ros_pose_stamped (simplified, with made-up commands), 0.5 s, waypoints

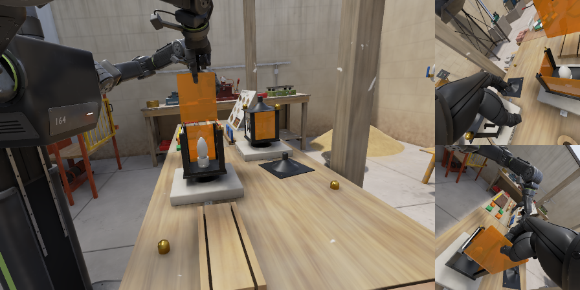R 453 34 353, -1 13 -99, -8 99 13, 0, tips 13 34 103, 19 45 105, 6 44 105, -9 36 47, -18 35 42. L 462 281 302, 0 0 -100, -90 44 0, 48, tips 13 -9 105, 20 -69 105, 5 -69 105, -8 -34 55, -18 -33 50. Base. Camera 529 -568 339, -5 96 -28, 100 3 -8
right_pose: {position: {x: 0.4528, y: 0.0343, z: 0.3528}, orientation: {x: 0.042, y: -0.997, z: -0.067, w: 0.003}}
right_gripper: {position: 0.0000}
right_thumb: {thumb_x: 0.0126, thumb_y: 0.0343, thumb_z: 0.1033}
right_index: {index_x: 0.0186, index_y: 0.0446, index_z: 0.1045}
right_middle: {middle_x: 0.0056, middle_y: 0.0440, middle_z: 0.1052}
right_ring: {ring_x: -0.0087, ring_y: 0.0361, ring_z: 0.0470}
right_little: {little_x: -0.0183, little_y: 0.0349, little_z: 0.0424}
left_pose: {position: {x: 0.4623, y: 0.2811, z: 0.3020}, orientation: {x: 0.531, y: -0.847, z: -0.002, w: 0.000}}
left_gripper: {position: 0.0475}
left_thumb: {thumb_x: 0.0127, thumb_y: -0.0092, thumb_z: 0.1046}
left_index: {index_x: 0.0203, index_y: -0.0694, index_z: 0.1053}
left_middle: {middle_x: 0.0055, middle_y: -0.0693, middle_z: 0.1052}
left_ring: {ring_x: -0.0082, ring_y: -0.0336, ring_z: 0.0553}
left_little: {little_x: -0.0178, little_y: -0.0327, little_z: 0.0503}
base: {forward: 0.0000, left: 0.0000, turn_left: 0.000}

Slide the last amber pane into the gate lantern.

right_pose: {position: {x: 0.4466, y: 0.0502, z: 0.3345}, orientation: {x: 0.069, y: -0.995, z: -0.069, w: 0.002}}
right_thumb: {thumb_x: 0.0161, thumb_y: 0.0684, thumb_z: 0.0813}
right_index: {index_x: 0.0158, index_y: 0.0261, index_z: 0.0940}
right_middle: {middle_x: 0.0026, middle_y: 0.0230, middle_z: 0.0902}
right_ring: {ring_x: -0.0090, ring_y: 0.0355, ring_z: 0.0467}
right_little: {little_x: -0.0179, little_y: 0.0349, little_z: 0.0424}
left_pose: {position: {x: 0.4621, y: 0.2805, z: 0.3024}, orientation: {x: 0.531, y: -0.847, z: -0.002, w: 0.000}}
left_gripper: {position: 0.0476}
left_thumb: {thumb_x: 0.0128, thumb_y: -0.0089, thumb_z: 0.1046}
left_index: {index_x: 0.0203, index_y: -0.0696, index_z: 0.1053}
left_middle: {middle_x: 0.0054, middle_y: -0.0690, middle_z: 0.1053}
left_ring: {ring_x: -0.0082, ring_y: -0.0336, ring_z: 0.0554}
left_little: {little_x: -0.0175, little_y: -0.0327, little_z: 0.0497}
